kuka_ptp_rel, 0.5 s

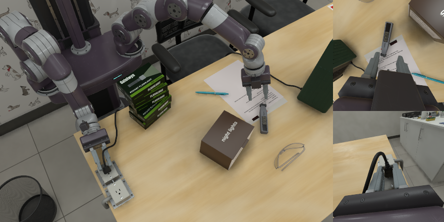R joints -17 -9 83 95 26 -65 172, 490 -148 62, 96 -12 -26, -11 -99 5, 25. L joints 28 45 1 67 0 48 -68, 580 461 123, 28 15 -95, -61 -73 -30, 46. Torso joints 530. Camera 944 -144 954, -49 28 -83, 53 85 -3

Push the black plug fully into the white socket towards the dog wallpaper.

R: PTP_REL {A1 -0.06, A2 -0.34, A3 3.53, A4 -3.37, A5 0.10, A6 0.20, A7 -0.10}
R: GRIP(15.4)
L: PTP_REL {A1 -0.05, A2 0.48, A3 -0.99, A4 0.17, A5 -0.05, A6 0.38, A7 0.07}
SET_torso({t1 -2.2})
